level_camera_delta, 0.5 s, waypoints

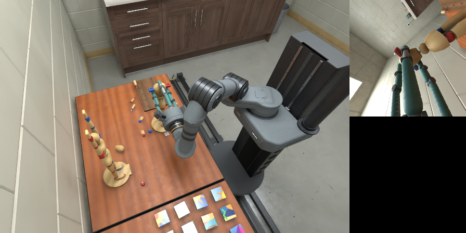R -65 638 646, -37 -14 92, -5 99 12, 57. Base. Camera 920, 0 79 61, 100 0 0

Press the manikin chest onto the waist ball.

R500504500500500500491
